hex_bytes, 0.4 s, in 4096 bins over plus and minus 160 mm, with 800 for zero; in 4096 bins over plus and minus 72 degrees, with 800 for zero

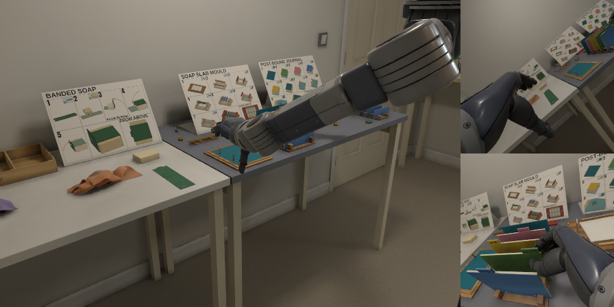R 313 458 1574, -76 56 -32, -46 -12 88, 12, tips 15 33 124, 21 60 126, 4 60 125, -13 61 122, -28 63 109. L 4 356 902, -20 84 51, 29 55 -78, 96, tips 15 12 123, 21 -106 124, 4 -106 125, -13 -107 122, -28 -104 102. Base. Camera 583, -1 38 93, 100 2 0

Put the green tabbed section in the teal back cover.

7FD7FA810800800800F547FF8377FE8007AF7F28007C18048007B77FF7FF7C07FE800800800800800800000800800800800800800800800800800800800800800800800800800
